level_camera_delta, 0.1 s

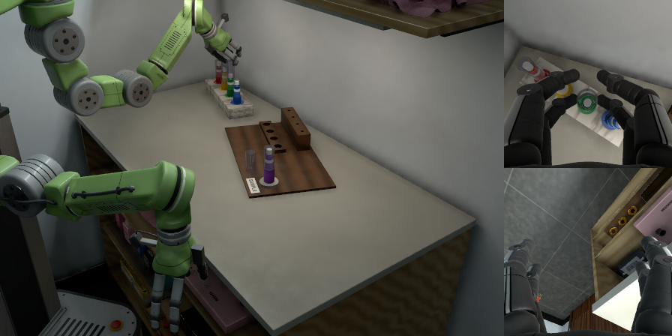R -143 716 724, 0 100 0, 28 0 96, 126, tips 18 -74 147, 18 74 147, -18 74 147, -18 -74 147. L -76 578 1740, 43 74 52, 77 0 -64, 20, tips 18 18 147, 18 -18 146, -18 -20 147, -18 20 147. Base. Camera 1556, 0 51 86, 100 1 0

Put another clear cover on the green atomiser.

R500500500 L500528500500500500501t500500500i500500500m500514495r500488496 B500500500
